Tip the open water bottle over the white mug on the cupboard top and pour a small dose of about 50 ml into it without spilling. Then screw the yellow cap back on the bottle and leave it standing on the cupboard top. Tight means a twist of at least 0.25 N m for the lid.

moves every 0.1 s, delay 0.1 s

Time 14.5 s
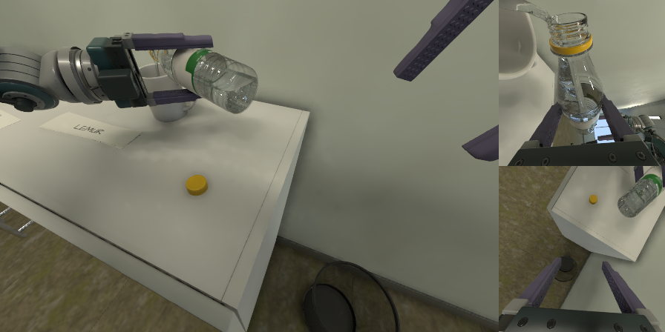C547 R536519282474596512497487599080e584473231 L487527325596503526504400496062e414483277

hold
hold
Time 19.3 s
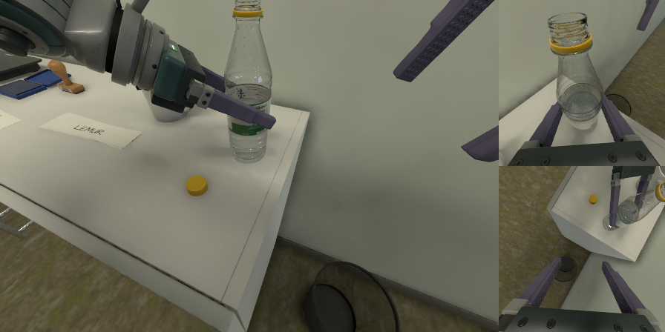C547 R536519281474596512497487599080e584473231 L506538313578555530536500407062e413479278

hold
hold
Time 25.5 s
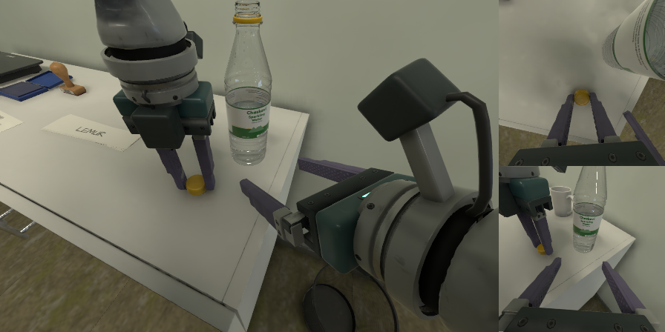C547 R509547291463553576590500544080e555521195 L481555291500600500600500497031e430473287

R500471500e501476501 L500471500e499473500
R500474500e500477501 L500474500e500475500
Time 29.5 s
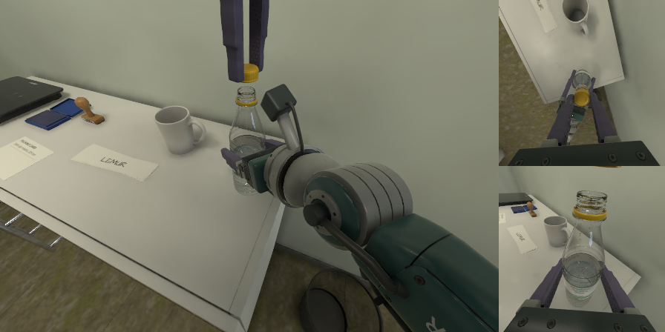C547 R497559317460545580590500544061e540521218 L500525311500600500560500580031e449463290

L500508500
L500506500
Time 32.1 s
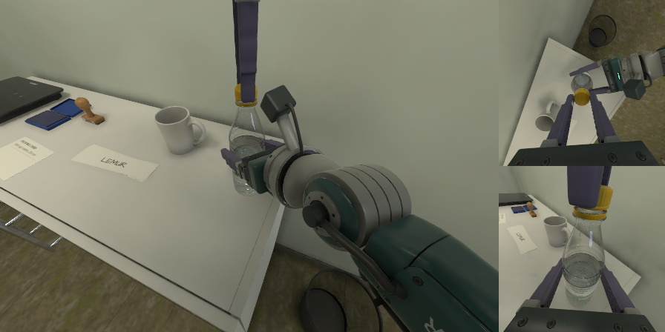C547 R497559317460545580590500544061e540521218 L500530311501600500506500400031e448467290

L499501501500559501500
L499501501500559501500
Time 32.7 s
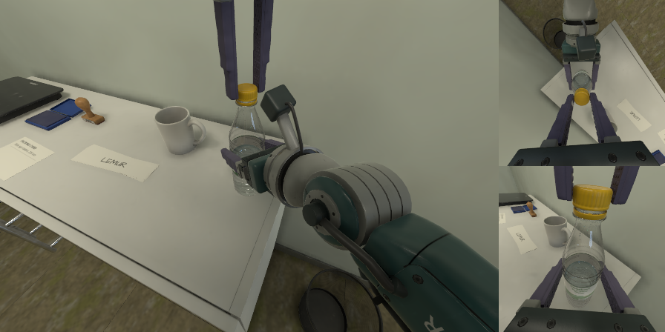C547 R497559317460545580590500544061e540521218 L500531311501600500409501458031e448467290

L499501500500553501500
L499501500500546501500
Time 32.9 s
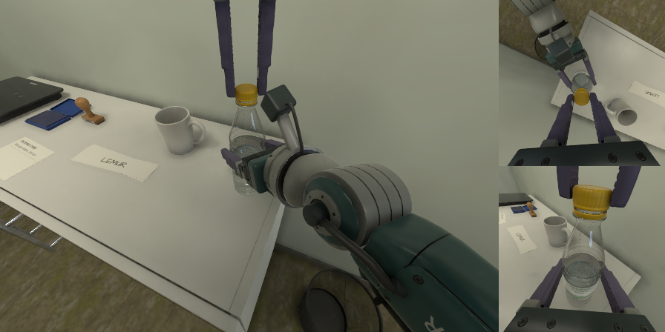C547 R497559317460545580590500544061e540521218 L500531311501600500400501505031e448468290

L500501500500537502500
L500501500500528502500
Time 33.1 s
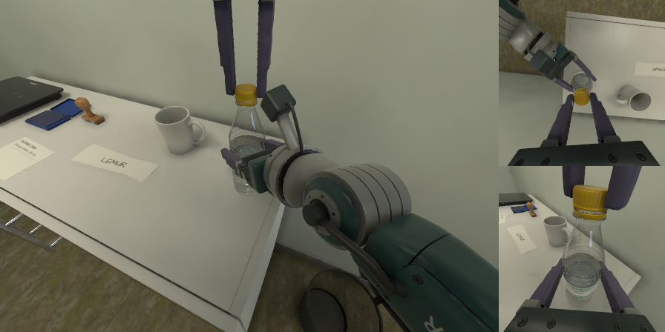C547 R497559317461545580590500544061e540521218 L500531311501600500404501527031e448468290

L499501500500521501500
L499501500500515501500
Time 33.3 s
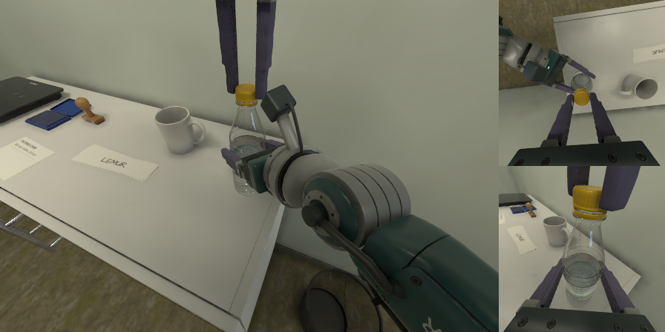C547 R497559317461545580590501543061e540521218 L500531311501600500412501548031e448468290

hold
L500501500501504501500
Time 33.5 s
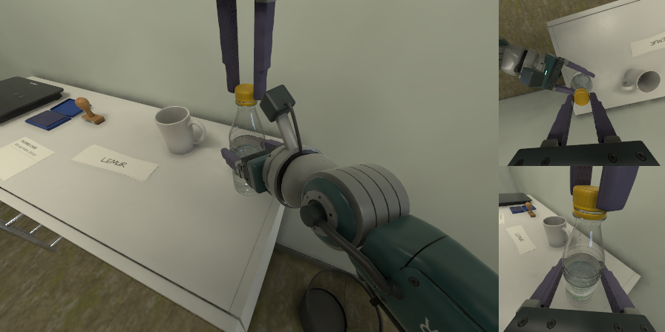C547 R497559317461545580590500543061e539521218 L500531311501600500416501554031e448468290

hold
hold
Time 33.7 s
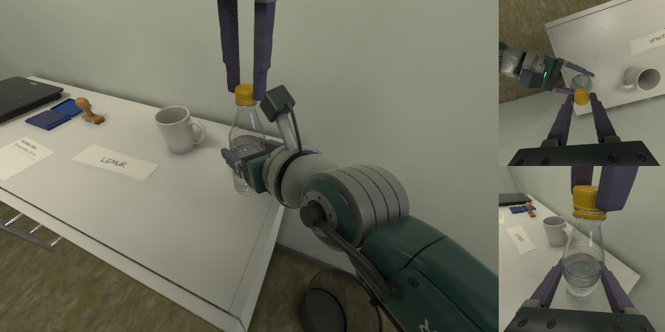C547 R497559317461545580590500543061e539521218 L500531311500600500417500556031e449468290

L500500500500500500500
hold
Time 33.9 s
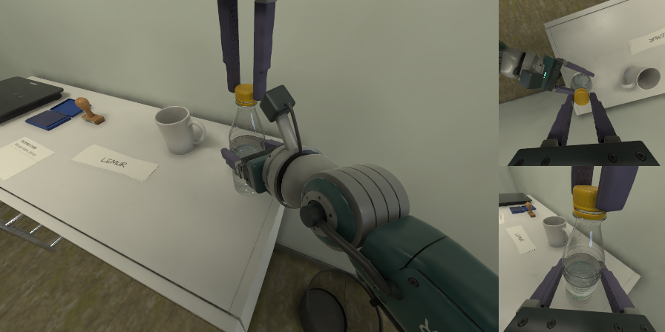C547 R497559317461545580590500543061e539521218 L500531311500600500417500556031e449468290

hold
hold
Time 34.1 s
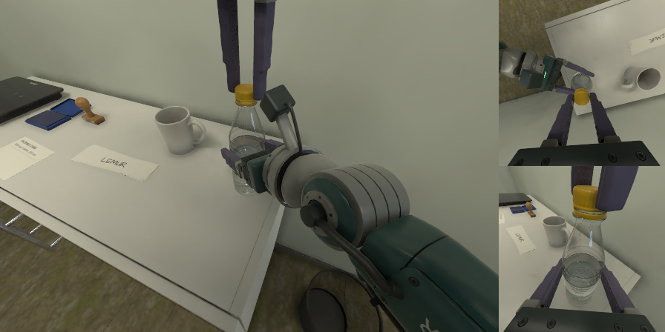C547 R497559317461545580590500544061e540521218 L500531311501600500417501556031e448468290

R500501499500499500519 L500500500500501500517
hold
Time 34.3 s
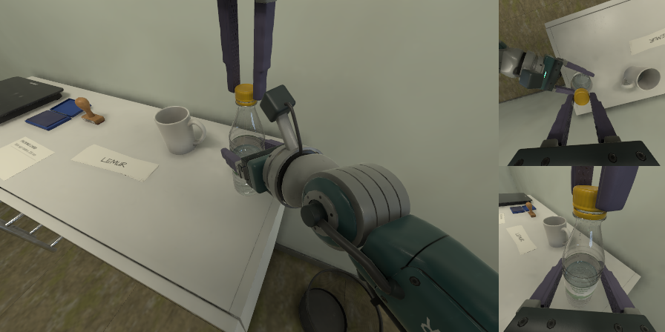C547 R497559317461545580590500544061e540521218 L500531311501600500417501556031e448468290

hold
hold
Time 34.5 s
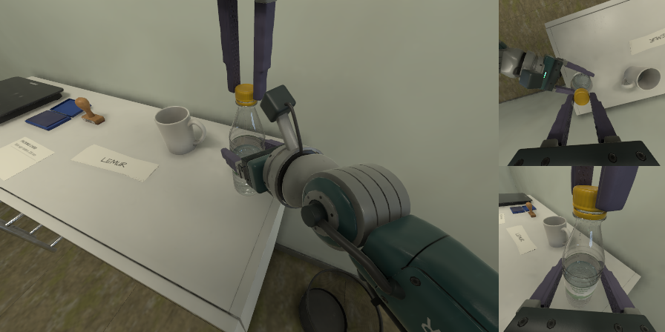C547 R497559317461545580590500544061e540521218 L500531311501600500417501556034e448468290

hold
hold
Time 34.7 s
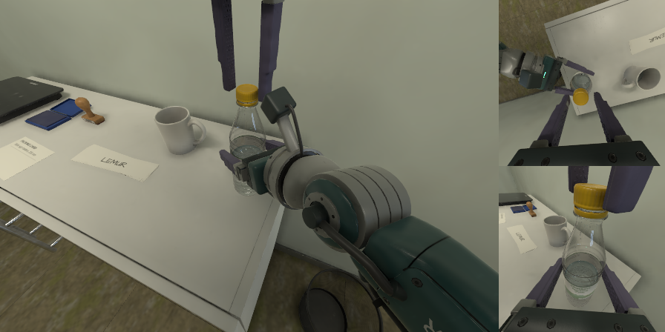C547 R497560316461545580590500544073e540521218 L500531311501600500417501556048e448468290

R500499500 L500500500500500500508
R502498495 L500497500
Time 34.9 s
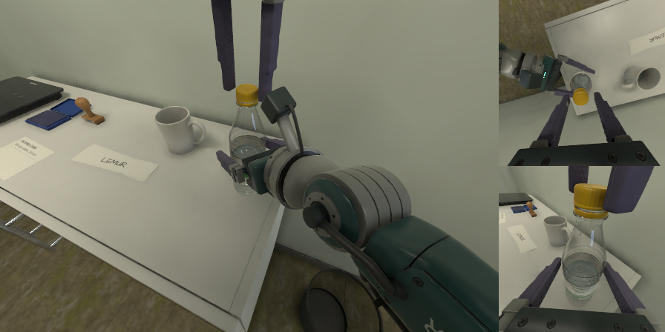C547 R497560317460545580590500544080e540521218 L500531311501600500417501556052e448468290

R505496488 L500493500500501501525
R511494477 L500482499
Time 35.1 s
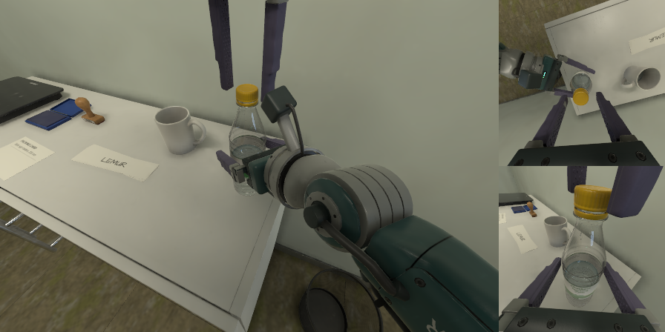C547 R498559315460545580590500544080e541522215 L500530311500600500417500556060e449467290

R517491467 L500473499
R520489461 L500473500
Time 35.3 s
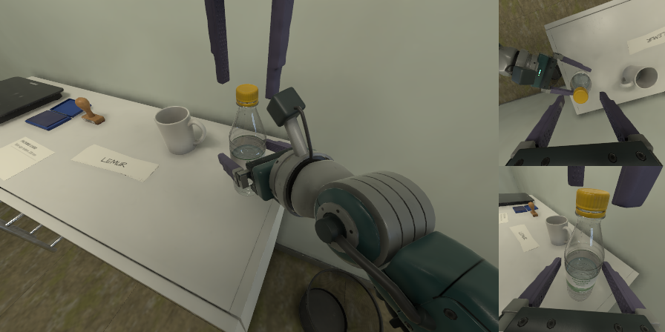C547 R499558312460545580590500544080e542523213 L500528311500600500418500557073e449466290

R519489460e514507457 L500482500
R516491467e510504464 L500491500
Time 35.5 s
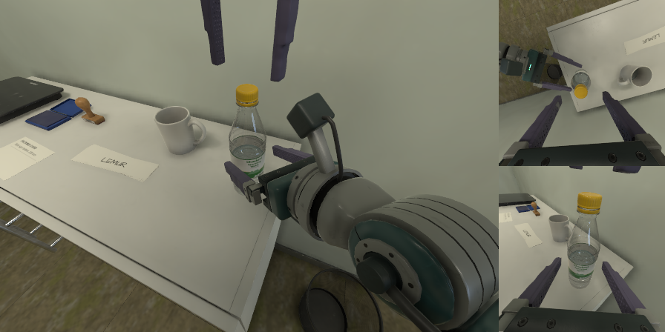C547 R503556305461545580590500544080e546525205 L500522311500600500418500557080e449463290

R512494476
R507496487
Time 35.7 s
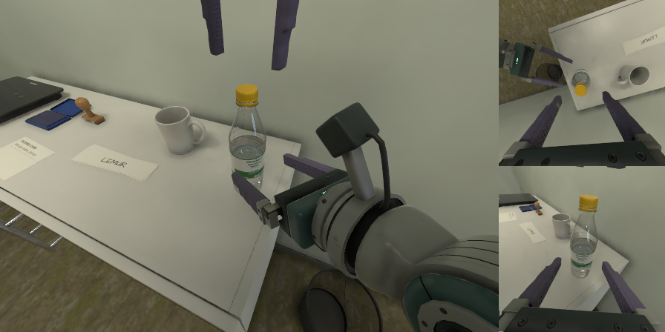C547 R506554297460545580590500544080e548526197 L500520311500600500418500557080e449462290

hold
hold
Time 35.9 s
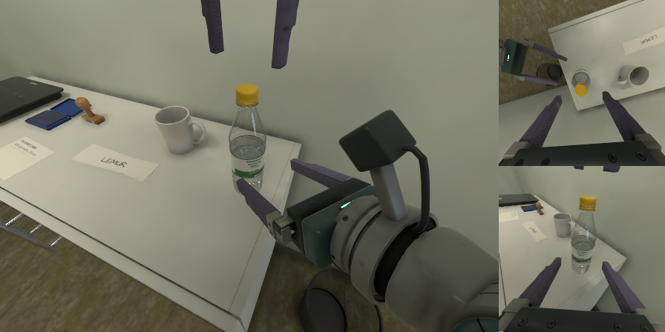C547 R508553294460545580590500544080e550526194 L500520311500600500418500557080e449462290

hold
hold
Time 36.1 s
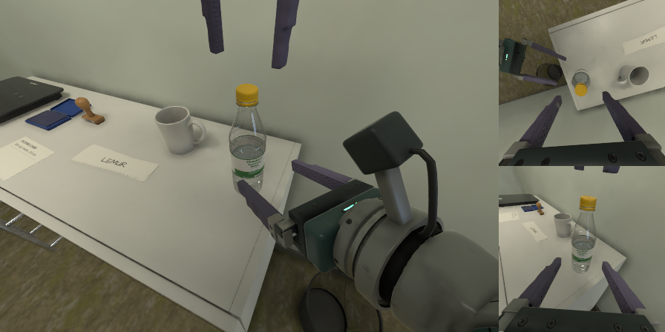C547 R508553294460545580590500544080e550526193 L500520311500600500418500557080e449462290

hold
hold
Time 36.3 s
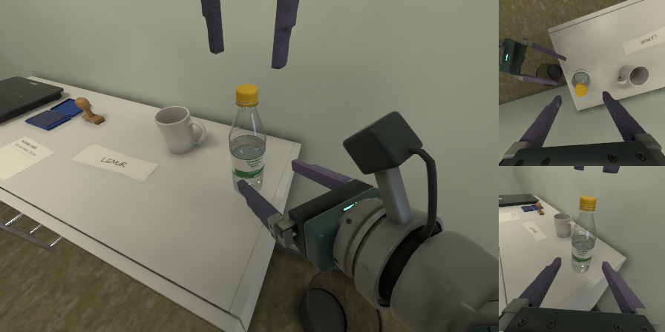C547 R508553294460545580590500544080e550526193 L500520311500600500418500557080e449462290

hold
hold
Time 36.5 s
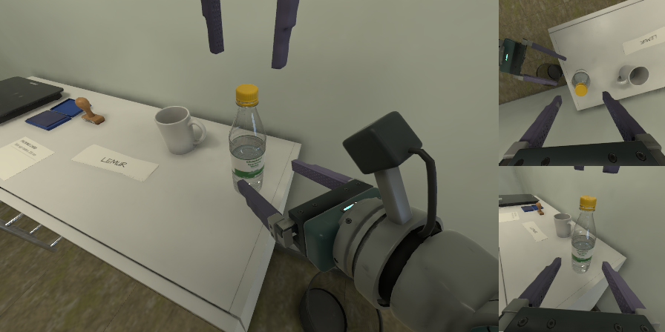C547 R508553294460545580590500544080e550526193 L500520311500600500418500557080e449462290

hold
hold
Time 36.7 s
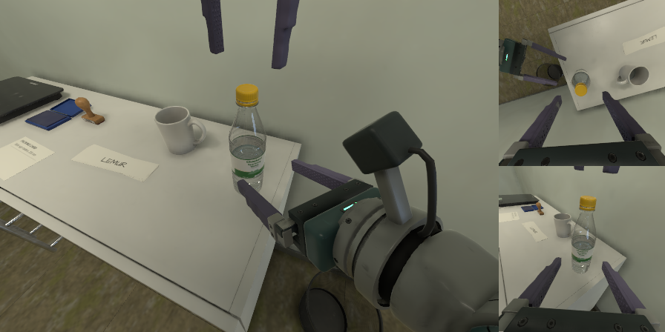C547 R508553294460545580590500544080e550526193 L500520311500600500418500557080e449462290

hold
hold
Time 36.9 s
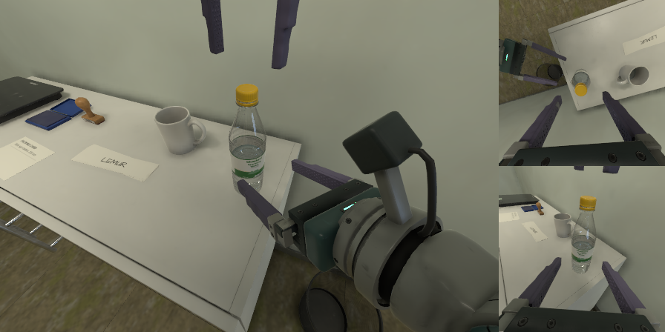C547 R508553294460545580590500544080e550526193 L500520311500600500418500557080e449462290

hold
hold
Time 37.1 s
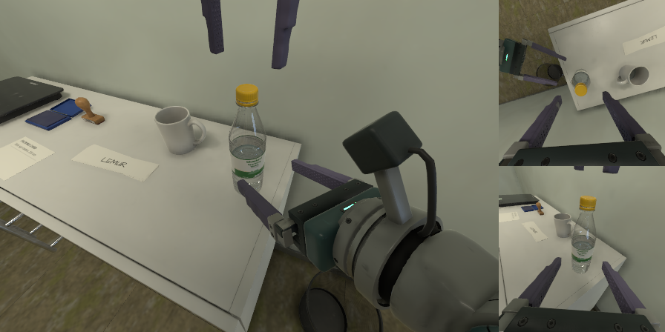C547 R508553294460545580590500544080e550526193 L500520311500600500418500557080e449462290

hold
hold
